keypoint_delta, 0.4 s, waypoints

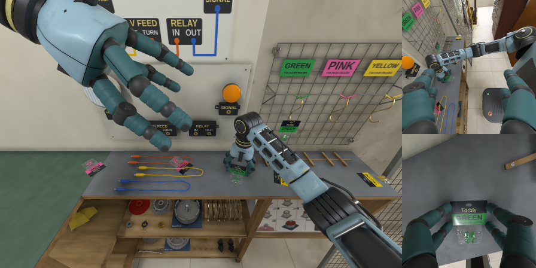R 154 501 426, 0 100 1, 94 0 -33, 57, tips 19 -37 131, 19 36 131, -19 38 131, -19 -38 130. L -34 87 193, 77 63 8, 2 9 -100, 112, tips 19 66 131, 19 -66 131, -19 -66 131, -19 66 131. Base. Head 0 37. Camera 515, 0 61 80, 100 0 0

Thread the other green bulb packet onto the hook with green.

R500502500509500496491500502t500505500i500495500m500490500r500511500 L500500500 B500500500
